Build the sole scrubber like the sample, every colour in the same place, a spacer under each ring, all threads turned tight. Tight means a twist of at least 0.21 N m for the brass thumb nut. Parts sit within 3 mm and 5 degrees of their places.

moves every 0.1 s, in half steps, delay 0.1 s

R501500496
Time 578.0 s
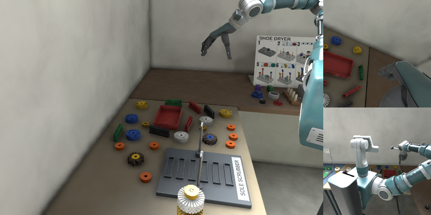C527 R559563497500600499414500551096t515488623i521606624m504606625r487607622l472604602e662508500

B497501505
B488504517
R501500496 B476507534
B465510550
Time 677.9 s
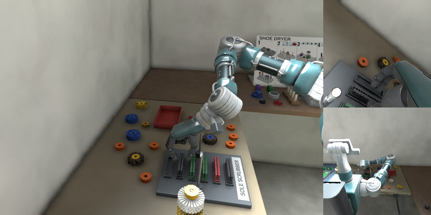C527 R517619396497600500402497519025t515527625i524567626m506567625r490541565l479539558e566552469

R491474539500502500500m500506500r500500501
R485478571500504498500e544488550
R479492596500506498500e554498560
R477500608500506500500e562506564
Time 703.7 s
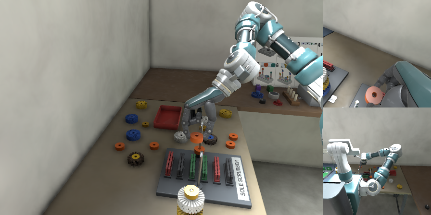C527 R526589383494593463401499514018t515523624i516567625m506545563r490542556l478542551e583523472

R505500495
R501502496
hold
hold
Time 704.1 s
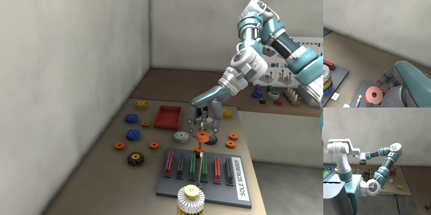C527 R529589382494593463401500516018t515523624i516567625m506545563r490542556l478542551e584522472

hold
R503502496
hold
R503500496
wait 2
R499504484
R497506469e483488471
R496510465502500498500
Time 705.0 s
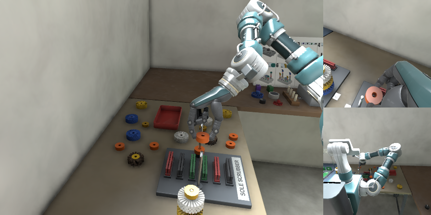C527 R528589380494593463401500516018t515523624i516567625m506545563r490542556l478542551e583522471

R499512471
R501514484
R499516492
R501518496
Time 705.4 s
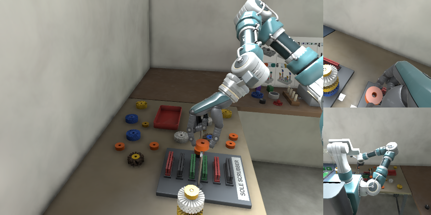C527 R528592375495593464401501516018t515523624i516567625m506545563r490542556l478542551e579521465

R501518496
R503520496
R502522498
R502528498
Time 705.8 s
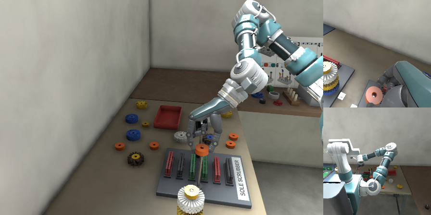C527 R528596375495593464401501516018t515523624i516567625m506545563r490542556l478542551e577523464

R502536498
R502552498e481520493
R500568498e473530489
R501582496e465544490
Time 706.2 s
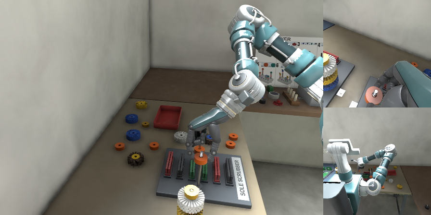C527 R528606375495593464401501516018t515523624i516566625m506545563r490542556l478542551e572528463

R500588498502500502500e461554491
R502574498e469548492
R502554498e480534496
R502534498500500500500
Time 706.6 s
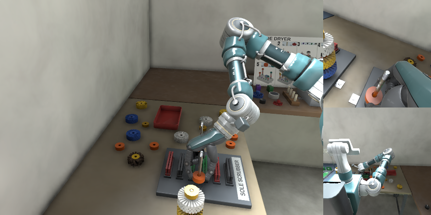C527 R528620375494593464401500516018t515522624i516566625m506545563r490542556l478542551e567536461

R500524498
R500516498
R502514498t502513498r500501499
R502508498
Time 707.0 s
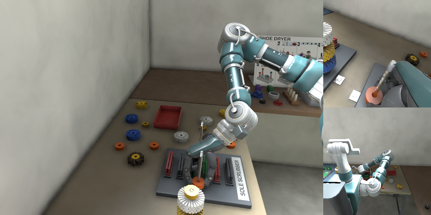C527 R528625375494593464401500516018t515522624i516566625m506545563r490542556l478542551e565541461

hold
hold
R500502498500502500500t500506499i500494499
Rt499500500i500499500
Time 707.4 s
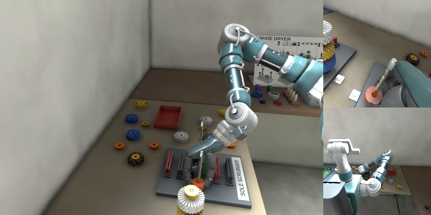C527 R528625375494593464401500516018t516522624i516566625m506545563r490543556l478542551e564541461

Rt500499500i500501500
R500498500t500499500i501502500
R496482509500492500500t500498500i500502500
R492462523500484500500t500498500i500503500
R485442538500478500500t500493500i500510500m500499504r500498504l500499503e557450547
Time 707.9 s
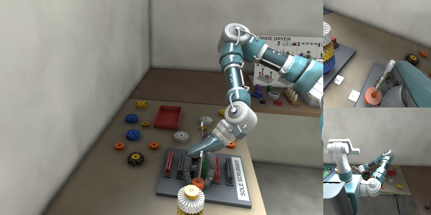C527 R527624376495593464401500515022t516519625i516569626m506545563r490543556l478542551e565541462

R479430547500472500500t500488500i500515500m500500506r500499503e570444551
R476426553500470500500t499485500i499517500m500500506r500498506l501498506e574464562
R475426559500470498500t499484500i499517500m500500506r500499504l500499503e570492565
R475428561500470500500t500491500m500499505l500500503e562508562
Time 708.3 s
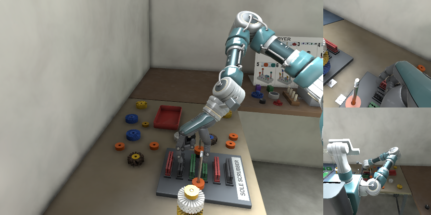C527 R523610386502593463400500496041t516508625i516584626m506545568r490541560l478540555e579532474

R475430561500468500500m500499504r500500502l500500502e552514552
R475434561500468500500r500500502
R478440557498470500500r500500502
R483452548498478500500r500500502l501500501
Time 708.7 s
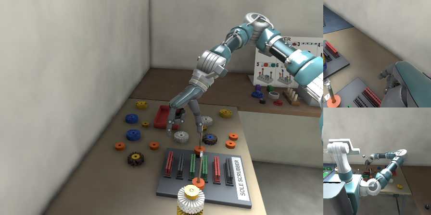C527 R517595399509593464403500475055t515499625i515595626m506543574r490541563l478540558e590535485

R488466534500486500500r500500502
R493482515l500499501
R499496504l500499501
hold
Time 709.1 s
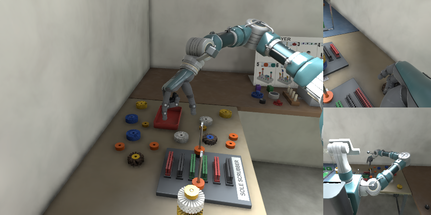C527 R514587408513593465407500464055t515499625i515595626m506543574r490540566l479539559e592539489

hold
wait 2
R488510520500508500500
R473522546500514500500
R461532570500520500500e512514512
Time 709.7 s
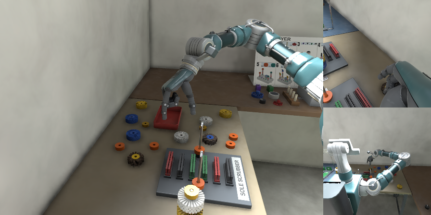C527 R512588411512593464405500468055t516499625i515595626m506543574r490540566l479539560e593541490

R453538581502524500500e510512510
R450540589502528500500e506516509
R450542589500528500500e503520509
R449540590500528500500e499518506
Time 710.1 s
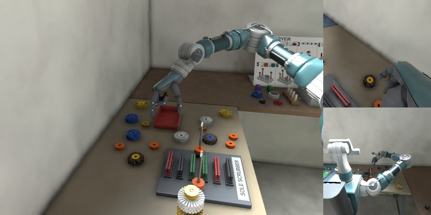C527 R502596428506593463401501485055t516499625i515595626m506543574r490540566l479539560e595544492

R449540590502528500500e495518503
R450540589502526502500e492516501
R450540589502526502500
R450540589500528500500
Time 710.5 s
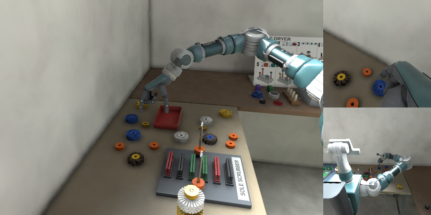C527 R492603445500593463400501502055t516499625i515595626m506543574r490540566l479539560e594547492

R450540589500528500500
R450540589502528502500
R450538587502528502500
R450538587502526500500e463524479
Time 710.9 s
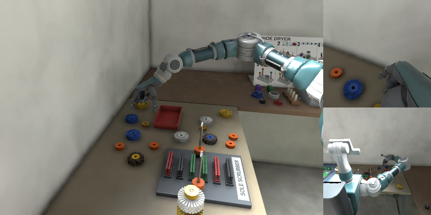C527 R481612465492593463402501522055t516499625i515595626m506543574r490540566l479539560e589552491

R453536583502524500500e460524475
R459532568502520500500
R471524550502514502500
R485512526
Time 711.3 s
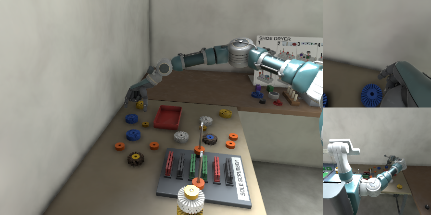C527 R470620483486593466408501538055t516499625i515595626m506543574r490540566l479539560e581558486

hold
R500498498500500500500
hold
hold
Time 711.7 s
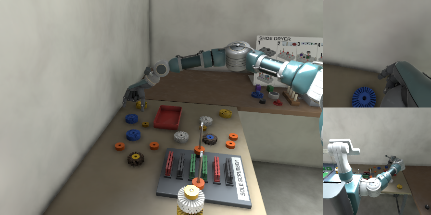C527 R468621486485593466409500541055t516499625i515595626m506543574r490540566l479539560e579561485

R500514488i500499500
R496528479t499503500i500496500
R494540477
R497540483i500497500
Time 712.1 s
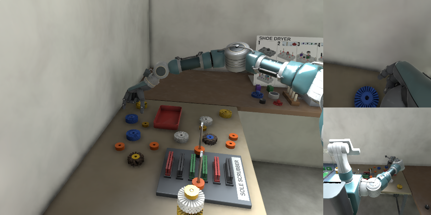C527 R467624484485593466409500541054t515499625i515593626m506543574r490540566l479539560e578562484

R500536490t500502500i500497500
R501530494i500497500
R501520496t500502500i500497500
R502510498t500502500i500497500
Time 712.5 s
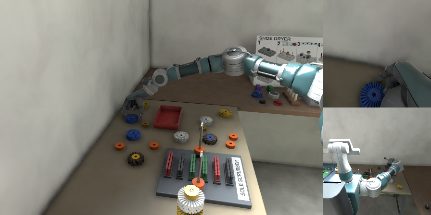C527 R467633482485593466409500541048t515503625i515589626m506543574r490540566l479539560e576566483

R502502498i500497500
Rt500502500i500497500
Ri500496500
Rt500502500
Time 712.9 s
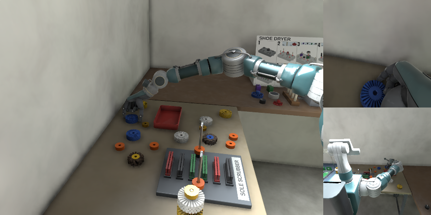C527 R467633482485593466409500541045t515504625i515585626m506543574r490540566l479539560e576566483

Ri500496500
Rt500502500i500496500
Ri500496500
Rt500502500i500495500
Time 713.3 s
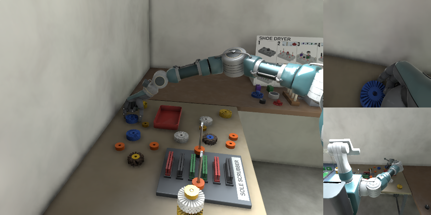C527 R467633482485593466409500541040t515506625i515581626m506543574r490540566l479539560e576566483

Rt500502500i500495500
Rt500502500i500494500
Rt500499500i500497500
Rt501505500i501493499m500500499r500500499l500500499
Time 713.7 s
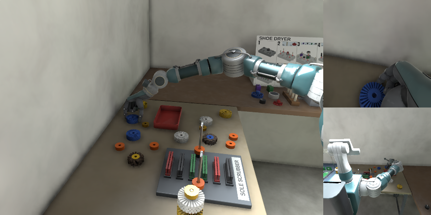C527 R467633482485593466409500541037t515507625i515576626m506543574r490540566l479539560e576566483

Rt501512500i501489498m500500497r500500497l501500497
Rt500514499i501488497
R502498498t500515499i501487498m500500497r500500497l501501497
Rm500500497r500500497l501500497
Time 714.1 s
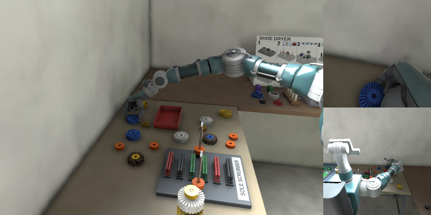C527 R466633482485593466409500541036t515508625i515574625m506543572r490540564l479539557e576566483

R503486496m500500497l500500498
R506462491t501513499i502486497m500500497r500500497l500500498
R517444473502496500500e518454511
R534440445500490500500m500500497r499500497l500501498e529442517
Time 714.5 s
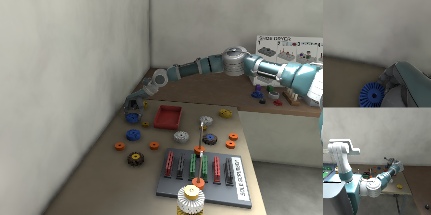C527 R467630482485593466409500541035t515509625i515574626m506543568r491540560l479539555e577564484

R546448425500486500500e539452523
R552458416500486500500i501488498m500500497r500501498l500501498e540470525
R554466412500486500500e537480523
R555468410500486500500e529484517
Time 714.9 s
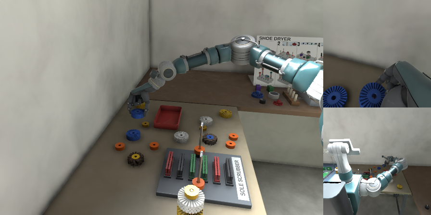C527 R475619468487593465406499533036t515508625i515573625m506543565r490540558l479540552e585554488

R553468408500486500500m500501499r499501499l500501499e524484512
R553470408500486498500e519480507
R555472410500486498500e517478505
R555472410500486500500m500501500r500502499e514480502
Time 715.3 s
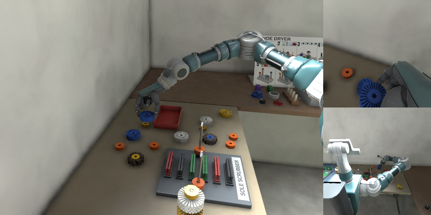C527 R486612449491593464403499524036t515508625i515574625m506544563r490542556l478541551e590550491

R555472408498486500500e509478497
R553472408498486498500
R553472408500486498500
R553470410500486500500
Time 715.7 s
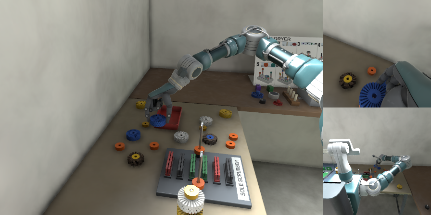C527 R498605431495593463401500514036t515508625i515574625m506545563r490543556l478542551e593545491

R555470410500486500500e494474487
R555470410500486500500e491470482
R555472408500486500500e487470479
R553472408500486500500e484472477
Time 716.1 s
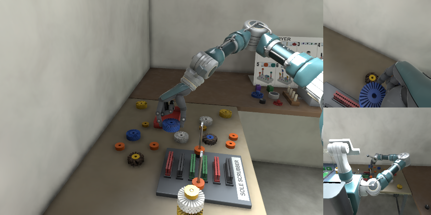C527 R510598409499593463400500503036t515508625i515574625m506545563r490543556l478542551e591538487

R553472410500486500500e483470473
R552472412500486500500e481468468
R547474421500488500500e483470469
R538480438500492500500e485476473
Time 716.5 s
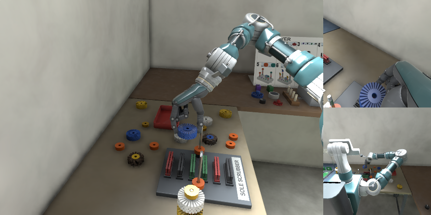C527 R522592391502593463400499493036t515508625i515574625m506545563r490543556l478542551e586531480

R525488460e491484482
R512494480498498498500e496492491
hold
R500502498
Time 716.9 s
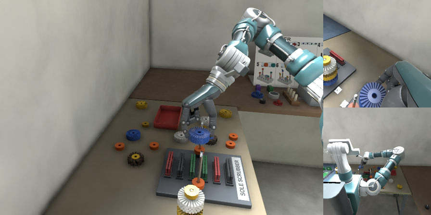C527 R526589384504593463400500490036t515508625i515574625m506545563r490543556l478542551e585529478

hold
hold
hold
R500502498
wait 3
R504502478502500502500
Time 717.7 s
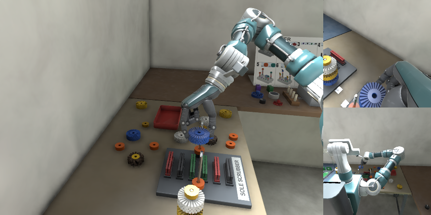C527 R525590384504593463400500490036t515508625i515574625m506545563r490543556l478542551e585529478

R507504459
R508508453502500500500
R507510463
R504510476
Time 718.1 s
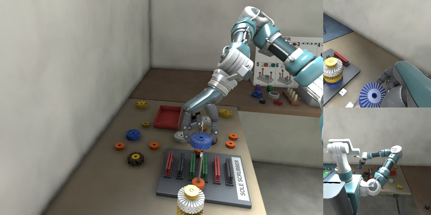C527 R526591377504593464401500490036t515508625i515574625m506545563r490543556l478542551e580527472

R502510486
R501512494
R503512496
R502516498
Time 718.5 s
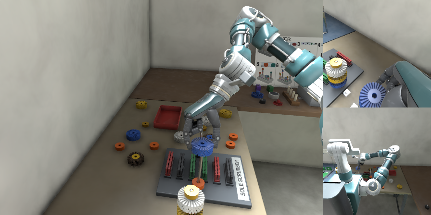C527 R527593375504593464400500490036t515508625i515574625m506545563r490543556l478542551e578528471

R502522498e495502495
R502530498
R500536498502500500500
R500552498
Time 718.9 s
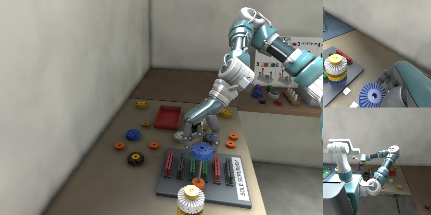C527 R527598375504593464401500490036t515508625i515574625m506545563r490543556l478542551e576530470

R500566498
R500576498
R500576498e476544498
R500560498e482534497
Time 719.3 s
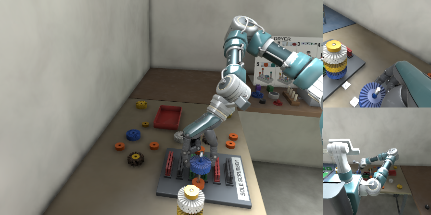C527 R527611375504593464401500490037t515508625i515574625m506545563r490543556l478542551e571539470

R502542498e488526500
R502526500e492518499
R500520498
R500514498
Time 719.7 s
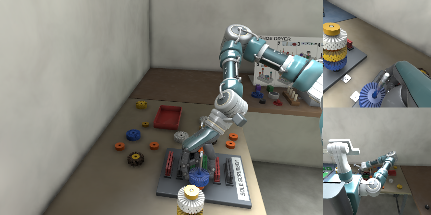C527 R527619375504593464401500490037t516507624i515573625m506545563r490543556l478542551e569544469

R500510498
hold
Rt499514499
R500504498
hold
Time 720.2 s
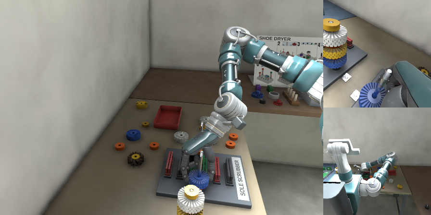C527 R527621375504593464401500490037t516507624i515573625m506545563r490543556l478542551e569545469

Rt499510500i501491499
R502502498500502500500t500504500i501497500
Rt500499500i500501500
Rt500499500i500501500
R502498500t500498500i500502500
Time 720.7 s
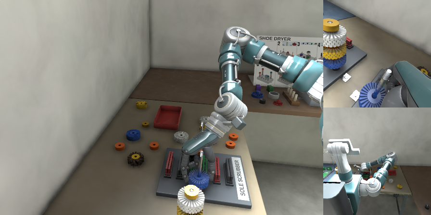C527 R527621375503593464400500491038t516506624i516574626m506545563r490543556l478542551e568545469

R501480508t500498500i500502500
R496462522500498500500t500495500i500507500m500499502r500499501l500499501
R484458546t500496500i500511500m500499505r500499502e543466532
R470468568t500499500m500498507r500498506l500499504e551472542
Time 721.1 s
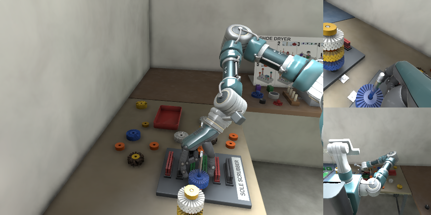C527 R526616378504593464401500490045t516502624i515580626m506545564r490543556l478541551e574540474

R459486580t500502500m500499507r500499504e549488545
R455502583t500504500m500500506r500499507l501499506e540502540
R450512585t500505500r500499505e533522541
R450518585498500500500r500499503l501499504e529536540
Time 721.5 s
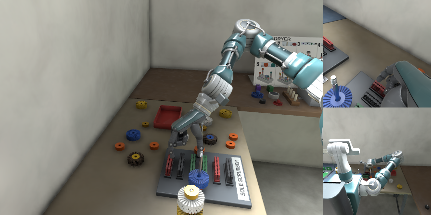C527 R518613393504593464401500490047t516503624i515587626m506543572r490541562l478540556e581539480

R452522585r500500502e526536535
R453520583r500500501e523542532
R453520583
R453522583
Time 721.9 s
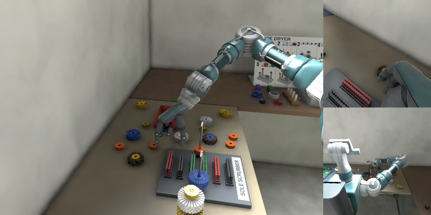C527 R507617412504593463400500490044t516506624i515587626m506544574r490540566l479539559e586547488

R453520581t499500500
R456518575500500502500
R464514563
R475510546
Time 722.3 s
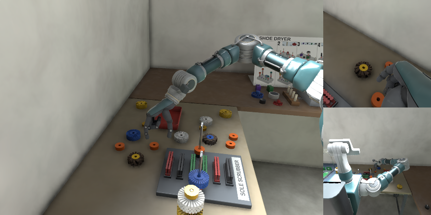C527 R497621429504593463400500490044t515506624i515587626m506544574r490540566l479539560e588555491

R488506522
R497504506
hold
hold
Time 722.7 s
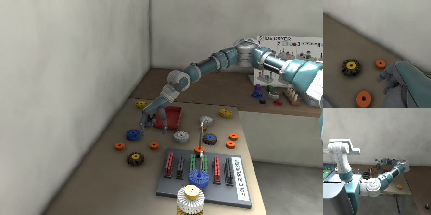C527 R493623436504593463400500490044t515506624i515587626m506544574r490540566l479539560e588558492

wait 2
R504512487500498500500t500505500i499496500
R506526477e487500492
R507538475i500497500
R505538483t500504500i500496500
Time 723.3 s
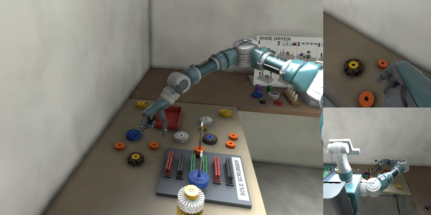C527 R494625434504593463401500489039t515510624i515584626m506544574r490540566l479539560e587558491

R504534491i500496500
R503528494t500503500i500496500
R501520496t500503500i500495500
R502512498t500504500i500494500
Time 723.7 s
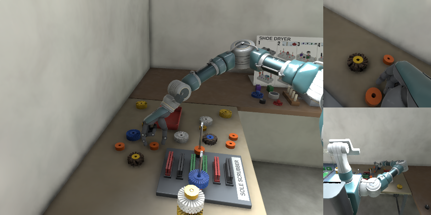C527 R494632431504593463401500489032t515514624i515579626m506544574r490540566l479539560e585560490

Rt500504500i500494500
R502502498t500504500i500493500
Rt500504500i500493500
Rt500504500i500493500
